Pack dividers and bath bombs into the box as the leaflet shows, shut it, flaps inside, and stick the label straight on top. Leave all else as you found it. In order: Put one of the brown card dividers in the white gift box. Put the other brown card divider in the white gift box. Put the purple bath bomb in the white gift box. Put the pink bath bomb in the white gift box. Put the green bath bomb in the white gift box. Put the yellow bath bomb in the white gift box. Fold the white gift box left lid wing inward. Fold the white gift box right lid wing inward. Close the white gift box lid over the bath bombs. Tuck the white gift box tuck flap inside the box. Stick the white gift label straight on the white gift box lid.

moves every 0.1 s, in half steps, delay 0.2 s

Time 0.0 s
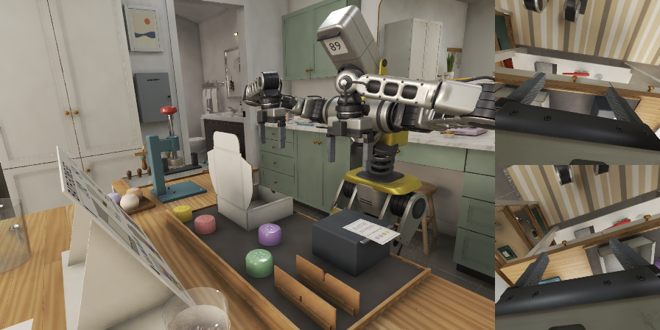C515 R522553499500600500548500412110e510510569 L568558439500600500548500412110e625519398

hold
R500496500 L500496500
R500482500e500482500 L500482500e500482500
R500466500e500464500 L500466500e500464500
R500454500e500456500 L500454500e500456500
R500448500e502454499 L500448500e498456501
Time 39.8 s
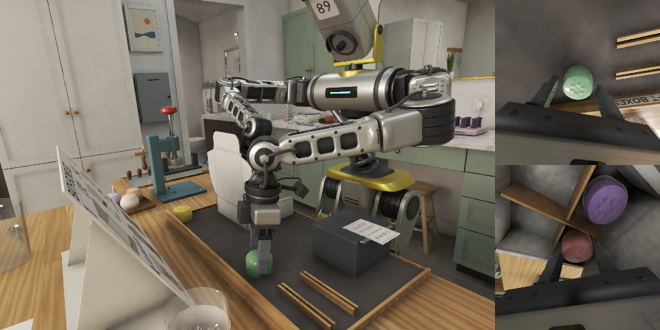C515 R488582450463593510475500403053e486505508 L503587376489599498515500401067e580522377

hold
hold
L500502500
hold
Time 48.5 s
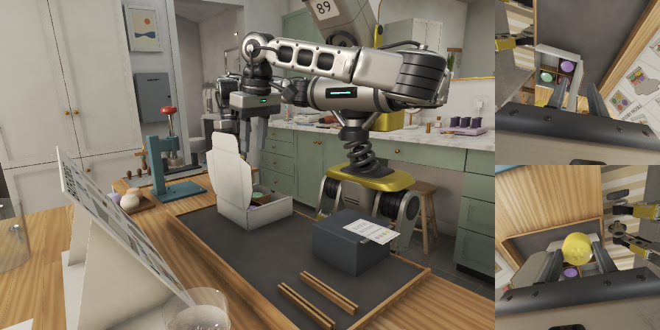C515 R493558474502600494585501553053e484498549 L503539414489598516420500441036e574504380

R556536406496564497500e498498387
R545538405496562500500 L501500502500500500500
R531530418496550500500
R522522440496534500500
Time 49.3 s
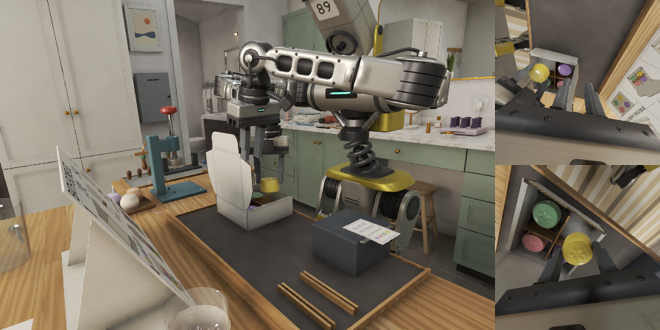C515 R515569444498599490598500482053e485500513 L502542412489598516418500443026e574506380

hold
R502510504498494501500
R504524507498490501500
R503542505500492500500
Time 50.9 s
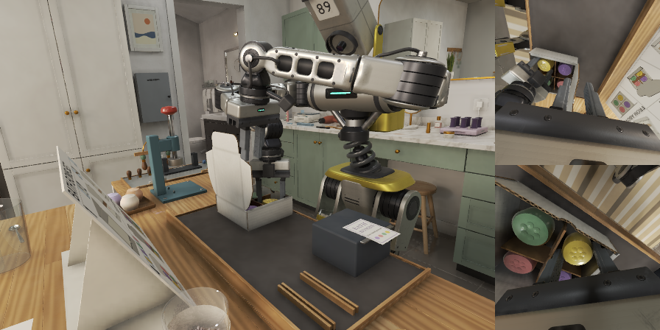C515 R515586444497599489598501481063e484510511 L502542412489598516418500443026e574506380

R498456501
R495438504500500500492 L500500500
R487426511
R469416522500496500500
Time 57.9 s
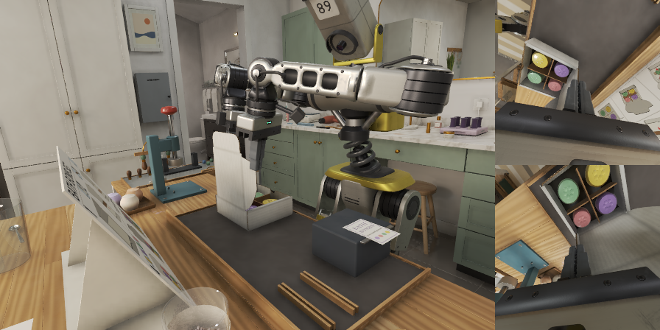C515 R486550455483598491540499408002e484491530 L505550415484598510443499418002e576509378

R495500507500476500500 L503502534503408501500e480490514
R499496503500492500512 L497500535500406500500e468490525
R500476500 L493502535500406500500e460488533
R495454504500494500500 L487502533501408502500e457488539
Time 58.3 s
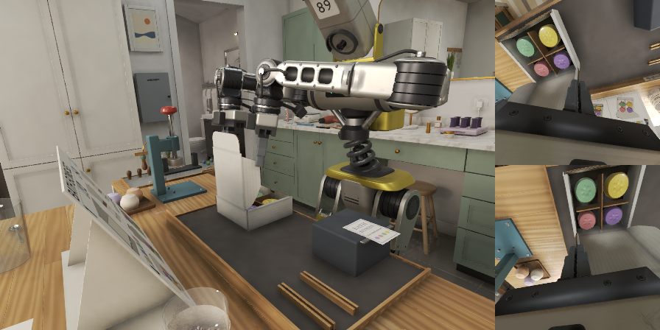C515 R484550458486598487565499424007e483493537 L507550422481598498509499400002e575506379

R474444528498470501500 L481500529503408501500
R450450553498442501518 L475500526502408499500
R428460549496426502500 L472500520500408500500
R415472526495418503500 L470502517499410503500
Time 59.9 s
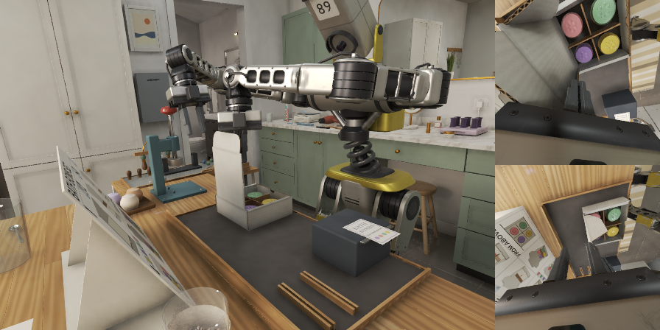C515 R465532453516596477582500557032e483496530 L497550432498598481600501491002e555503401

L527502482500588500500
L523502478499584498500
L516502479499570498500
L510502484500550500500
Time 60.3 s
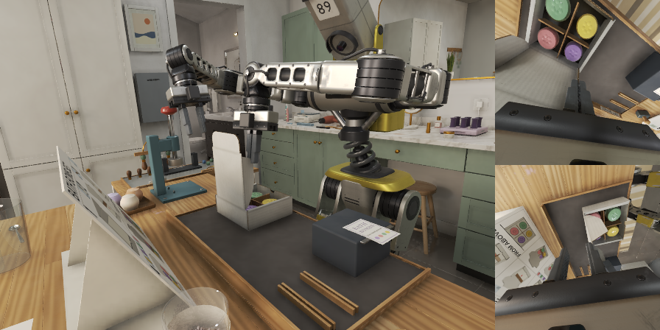C515 R465532453516596477582500557032e483496530 L503550429486598486573500431002e563503390

L505502491500526500500
L501502497499508498500
hold
hold
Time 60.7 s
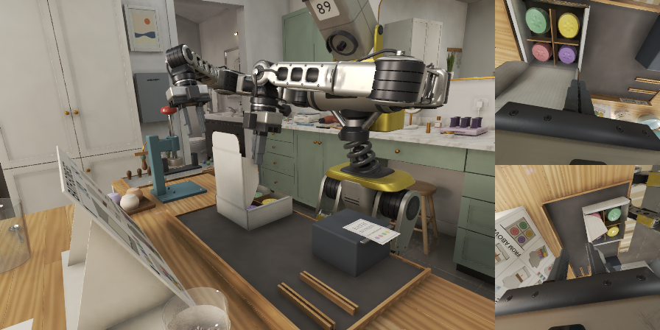C515 R465532453516596477582500557032e483496530 L505550427483598491548500412002e569505384

R514500480e501488484
R530500456
R543500437501498502500
R550502429
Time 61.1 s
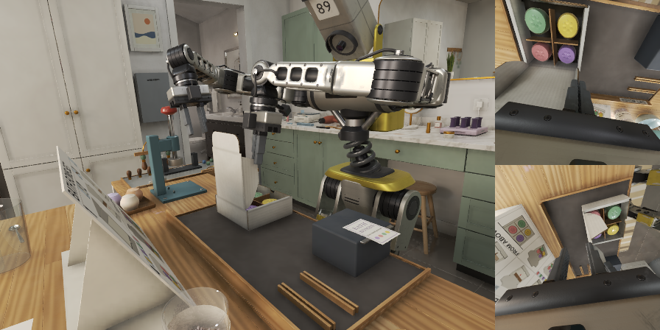C515 R467532450516596477582500557032e483495529 L505550427483598490548500412002e568504384

R550500442
R544502467
R540508496
R539516516e496498529
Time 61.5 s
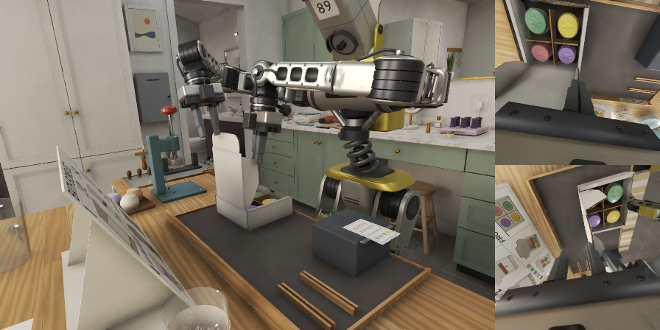C515 R478532437516596478582500557032e484494519 L505550427483598490548500412002e568504385

R535528521e494506534
R528540517 L496500497
R519548511
R509554505
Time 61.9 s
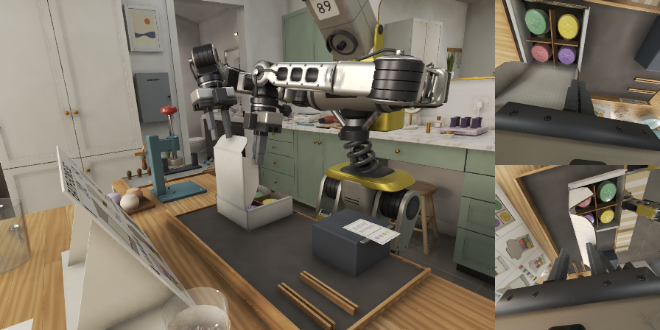C515 R485535440515596477582501557032e484494522 L506550427483598490548499412002e568504384

R503552501
R502558499
R499552498
hold
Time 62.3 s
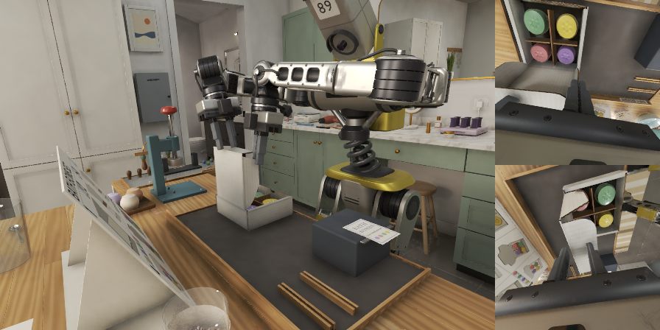C515 R487543441515596477582500557032e483498525 L506550427483598490547500412002e569504384

hold
hold
hold
R498502501498500501480 L497500499499500503514
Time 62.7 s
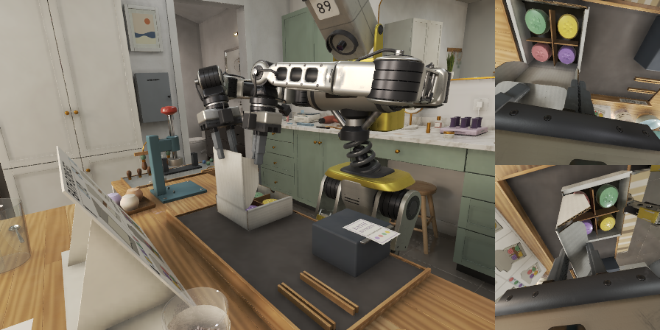C515 R487548441516596478582500557032e482501525 L506550427484598491548500412002e568504385

hold
hold
L500500500500500500500
hold
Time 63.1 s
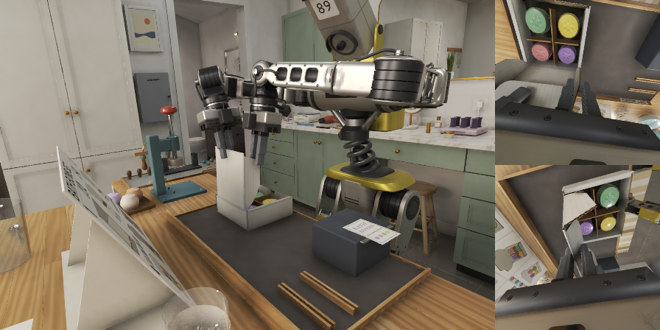C515 R487548441516596477582500557014e482501526 L505550427483598491548500412016e568504384

hold
hold
L500478500
R500500500503500501526 L505456496499506498500
L525458474494530496500
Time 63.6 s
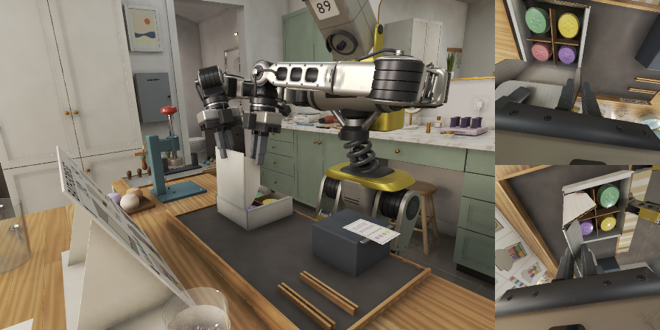C515 R487548441516596477582501557014e482501526 L505550427483598491548500412016e568504384

R499500503503500501538 L547472446489556492500
R502504521514500511500 L566488425487568491500e573492449
R507504541526500521500 L575502417484572495500
R518504551528502524500e505468502 L578510413483574497500
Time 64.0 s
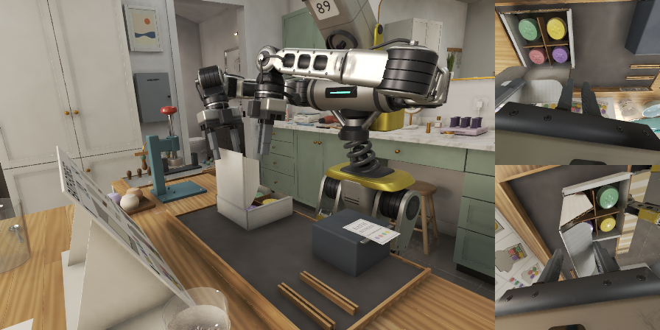C515 R487548441515596478582500557066e482501525 L511542421484598490527495404016e574501380

R526508552521502525500e505468511 L576514414483574497500
R535514545507502523500 L572518416482574500500
R545520538494500521500 L568518420481574503500
R547526533488500517500 L563520429482574504500
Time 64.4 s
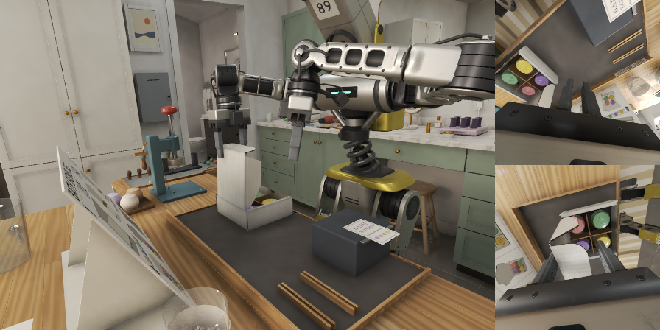C515 R490549451498600496582504557066e483494526 L527543402480597488472482406016e597503369

R541528529489500514500 L553520440485570505500
R527518518495500507500 L530512465491544504500e567522501
Re499502503 L508504489e516528501
Re499504498 Le493532499
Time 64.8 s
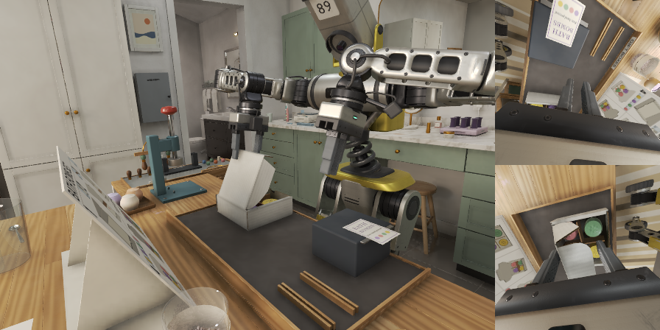C515 R499555459484598489581520556067e483494532 L541548386470595489429470436016e623508365

Le491534500
Le487538502
Re502494499 L500500500e487540502
Le487542504
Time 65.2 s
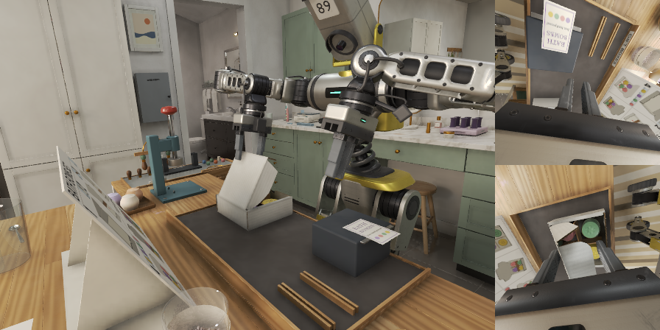C515 R501555460483598488581521555067e483495533 L542548385469594490425469442016e625515366

Le483540506
Le486544507
Le480548510
Le479552512
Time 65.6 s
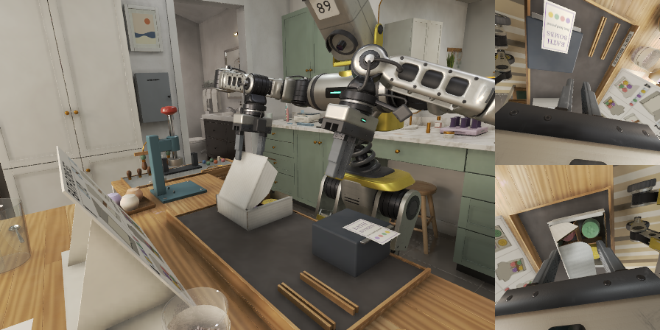C515 R501555460483598488581521555067e483494533 L542548385469594490425469442016e622524367

L500500500498500501506e477552516
R507508505499500503500 L510506488495520504500e523518506
R520518513496500506500 L526518472493550508500e589482499
R520518513496500506500 L537524462490568512500
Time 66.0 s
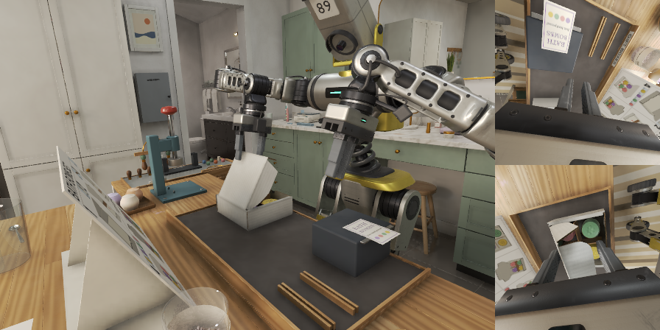C515 R500555459483598488581521555066e483494533 L542548385468594489425468442022e617534369

R512510507 L536526465490574516500e610468515
L533526468493576517500
L533526468495576518500
L535526467497574517500
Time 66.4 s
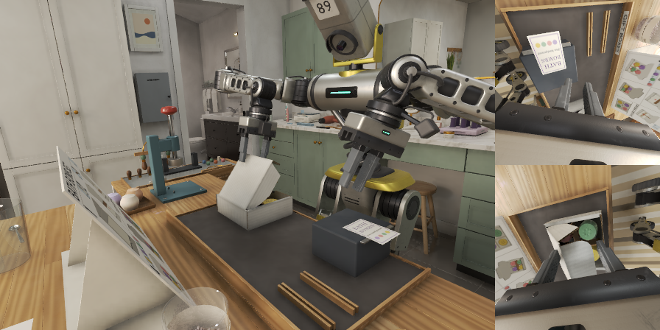C515 R503558462479597486580525555067e483495533 L549553378458591500411459482022e639530371

L538526468500572518500
L542526468502572517500
L546528466504572518500
L543526470505566515500
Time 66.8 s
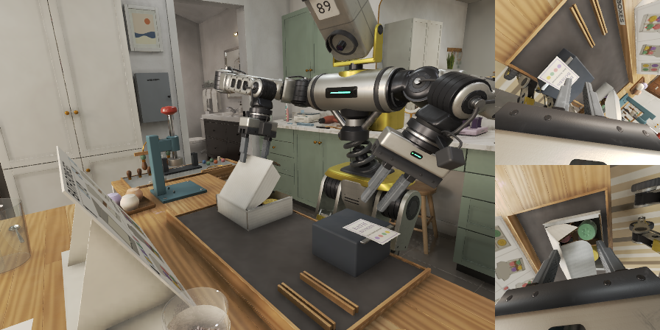C515 R504558462479597486580525555067e483495533 L557559371453585524421448531022e653519374

L535520476505554511500
L523512484504536507500
L511506495502518504500
hold
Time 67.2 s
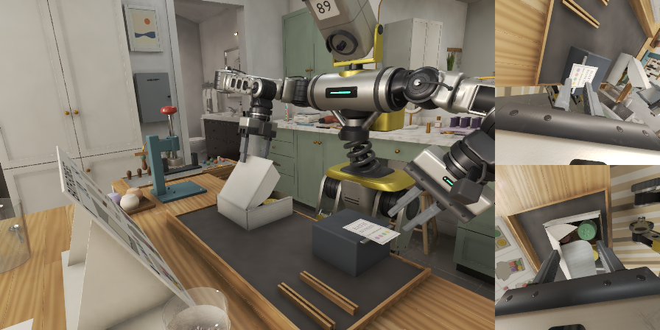C515 R504558462479597486580525555067e483495533 L566564364461579548450438561022e650526374

hold
hold
R513518509
R524536517
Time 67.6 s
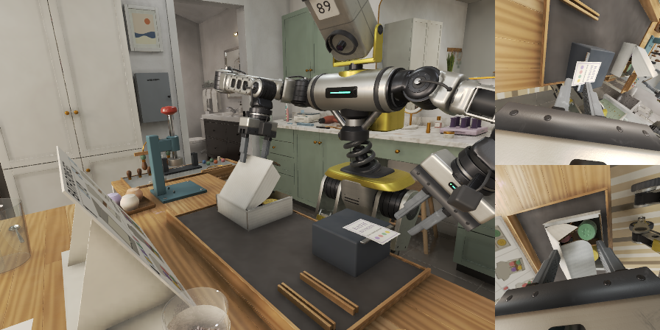C515 R504558462479597486580525555067e483495533 L567565364464578552456437564022e648528374

R524546517
R515546513
R507530505
R503512501
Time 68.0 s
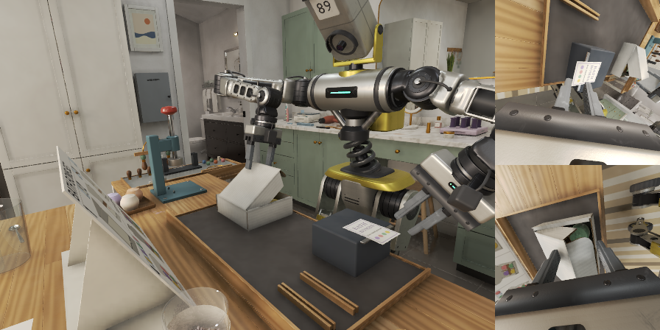C515 R508566465479597486580525555066e482498533 L567565364464578552456437564022e648528374

hold
hold
R499502498497500504488
R496504495494502510500
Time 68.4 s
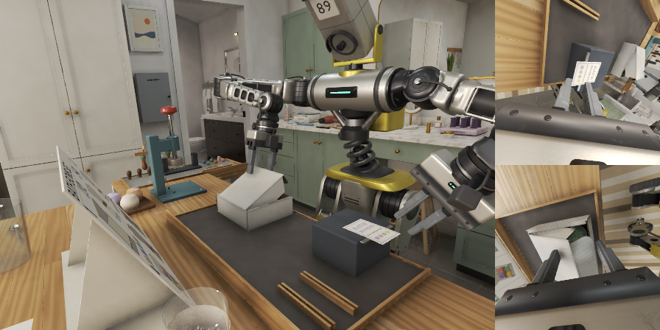C515 R508568465479597486580525555066e482500532 L567565364464578552456437564022e648528374

R494510496492502511500
R490516494492500511500
R487518491494500510497
R486518489495500507500
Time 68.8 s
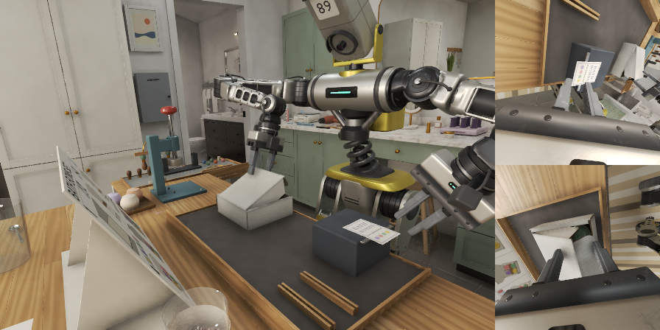C515 R507570464473595482578533553055e482501532 L568565364464578552456437564022e648528374

R489516492497500504500
R494514496
R496514500
R497514499
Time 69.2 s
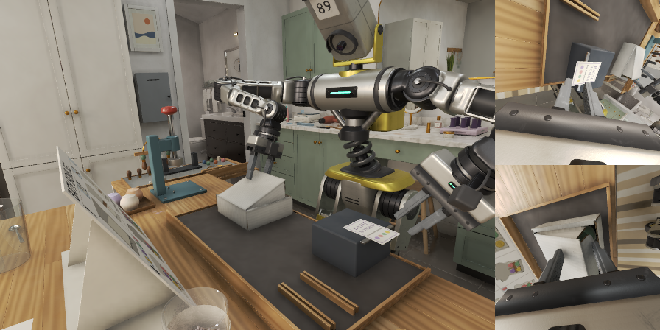C515 R505573463469593479577538552052e482503531 L567565364464578552456437564022e648528374

R497508499500500500503
R497504499
R498502501500500500497
hold
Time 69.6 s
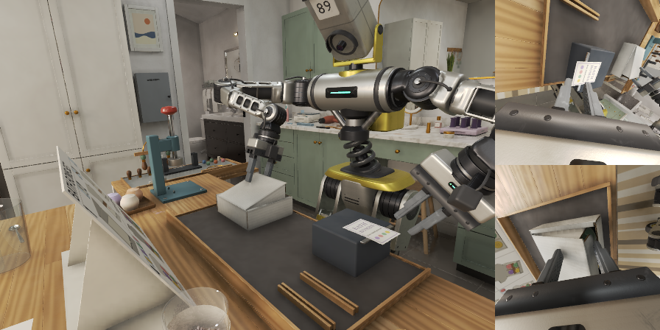C515 R505575463469593479577538552055e482505531 L567565364464578552456437564022e648528374

hold
hold
hold
R510500506
R520500513502500499500
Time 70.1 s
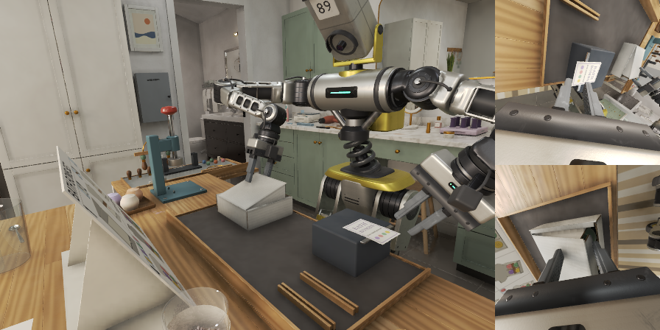C515 R505575463469592478576538552053e482505531 L567565364464578552456437564022e648528374

R522504514503500496500e500496496
R519512511504500494500
R512522507505500493500
R507528505507500492500
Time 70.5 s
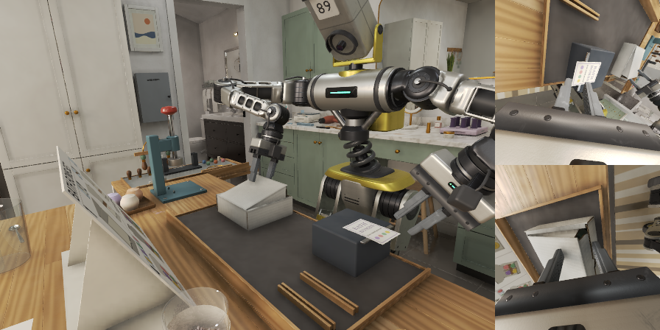C515 R508575465470593479577537552053e482504530 L567565364464578552456437564022e648528374

R504526503506500490500
R501524502505500491500
R501516502
hold
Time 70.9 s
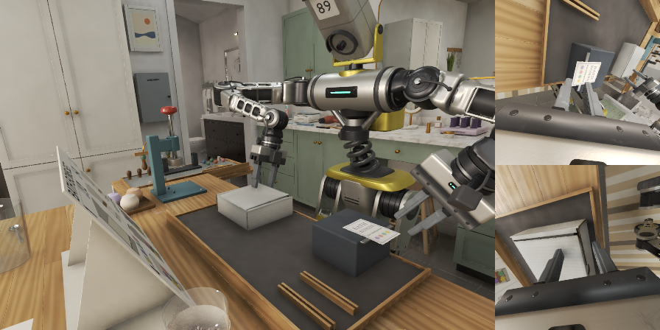C515 R510581466476596484579529554053e481507530 L567565364464578552456437564022e648528374

hold
R500478500
R497454499499500494500
R481442485487496478503
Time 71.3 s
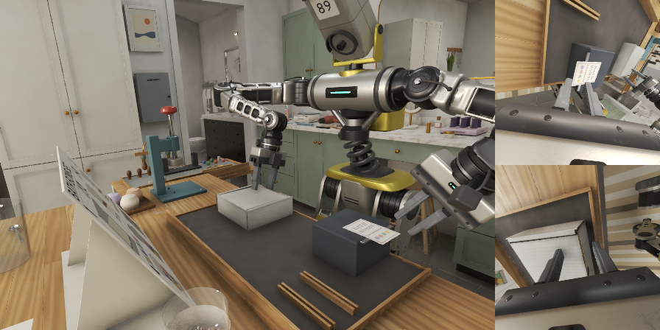C515 R510581466477596484579528554052e481508530 L567565364464578552456437564022e648528374

R462448472470492457460
R444472463459490444460
R432496462456488442460
R433510464460492450474
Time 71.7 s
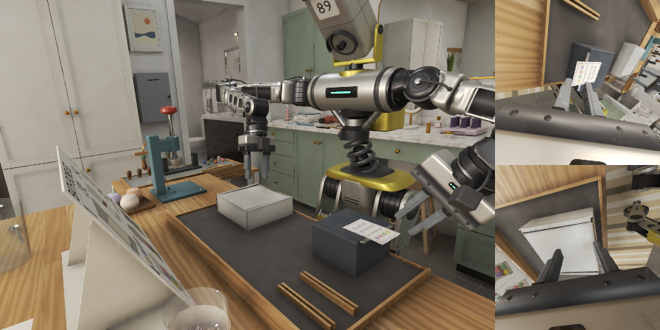C515 R504570462499595470583517554041e482505543 L567565364464578552456437564022e648528374

R443514470471496463500
R468510485484496481500
R490502494493498495500
hold
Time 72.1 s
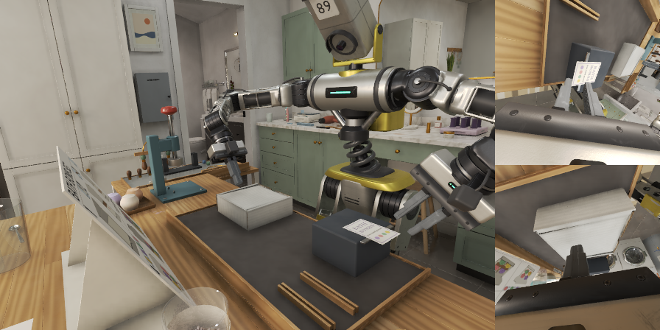C515 R491572455532580449583503556000e485515553 L567565364464578552456437564022e648528374

hold
R501502502
hold
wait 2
L497516499506500504500e492532506
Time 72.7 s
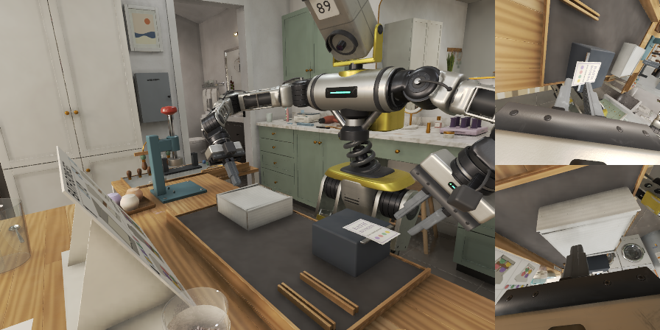C515 R491572455532579447583503556000e485516554 L567565364464578552456437564022e648528374

L495534503513500509500e478582520
L490540512516500510500e470602530
L487536520513500509500e468592534
L484522526510500506500e477560525
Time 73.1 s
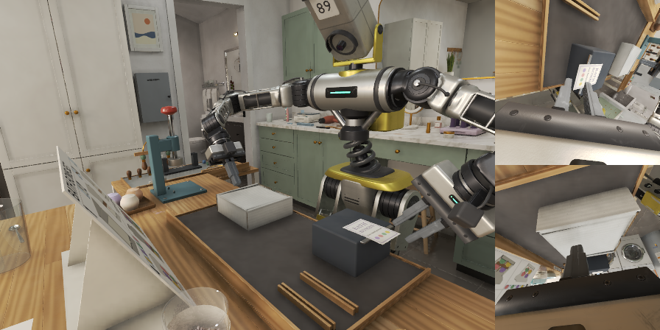C515 R491572455532579448583503556000e485516554 L567569364461573556458431559022e646536376

L480510528
L483502524
L487500520
L493500512
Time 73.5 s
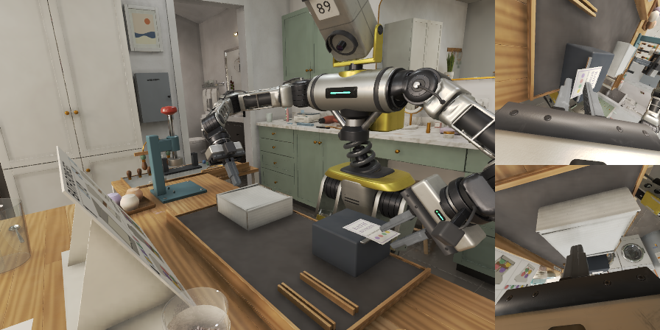C515 R491572455532579448583503556000e485517554 L563573370458568560461426555022e641550381

hold
hold
hold
L499500498500500500478
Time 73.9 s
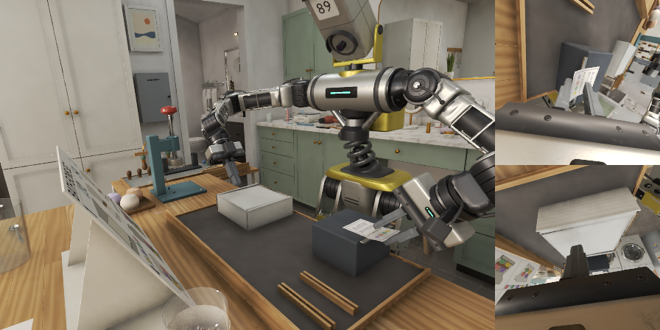C515 R491572455532579448583503556000e485516554 L561573372458568560461426555022e641551381

hold
L500500500
hold
L500510500
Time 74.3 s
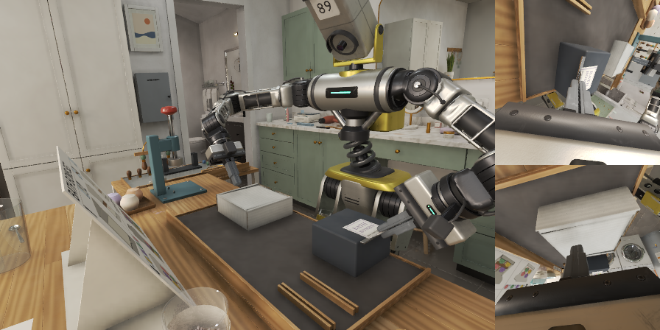C515 R491572455532579447583504556000e485516554 L561572372457567561462426555000e641551381

L499498503496500495500
L496482506493500495500
L492468511494500496500
L491462513496500495500
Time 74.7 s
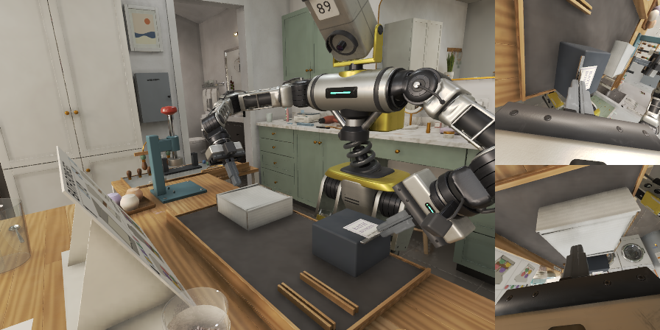C515 R491572454532579448583503556000e485517554 L561571372458569560461427556000e641550381

L491462513496500497500
L491464513
L491462513
L488460517500496500500
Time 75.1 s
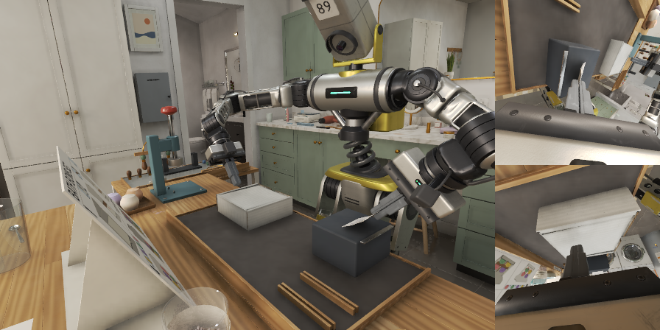C515 R491572455532579448583503556000e485517554 L559563375460572557459430559000e640548379

L473460531500480500500
L456462551500460500500
L440474572501448502500
L429490586501444502500
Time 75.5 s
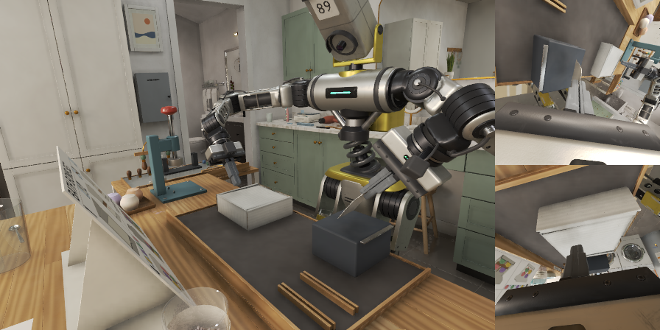C515 R491572454532579448583503556000e485516554 L554555380454572552453431554000e639546378

L424502591500444500500
L425504592500444500500e441532507
L427506592501444502500e407546514
Re499494498 L427508592501442502500e377554527
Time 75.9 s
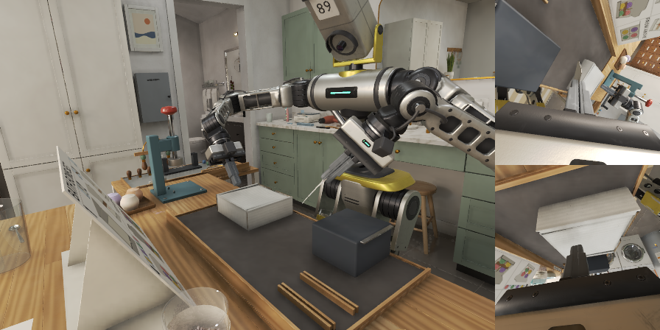C515 R491572455532579448583503556000e485516554 L539553399437572529434431531000e637550379

L428512589499438503500e352556548
L430514588499436503500e340548574
L434518588501436502500e347534593
L437520589500440500500e361518604
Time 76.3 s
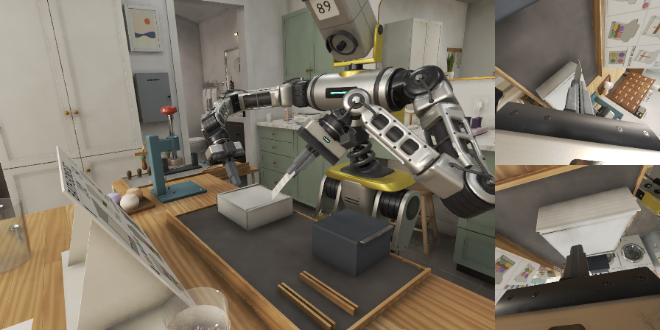C515 R491572455532579448583503556000e485516553 L523556419430572498428430500000e611561385

L438520591498448501500e380506610
L439518590499456503500e412512630
L452514575499466503500e456528646
L467512556500476500500e479518615
